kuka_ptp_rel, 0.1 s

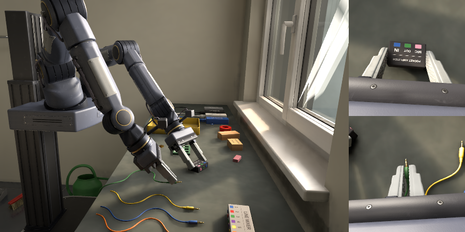R joints 48 46 3 96 86 18 38, 507 -469 36, 64 10 -77, 16 -99 0, 7. L joints -49 97 -16 47 136 -10 55, 581 -317 21, 58 -41 -71, -57 -82 0, 60. Torso joints 497. Camera 556 -1163 391, -6 97 -24, 100 7 2

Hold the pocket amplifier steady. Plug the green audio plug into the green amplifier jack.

R: PTP_REL {A1 -2.29, A2 0.34, A3 -3.08, A4 -1.93, A5 -6.73, A6 3.85, A7 5.23}
R: GRIP(0.0)
L: PTP_REL {A1 2.03, A2 -1.07, A3 2.89, A4 1.46, A5 -1.92, A6 1.53, A7 -3.69}
L: GRIP(49.7)
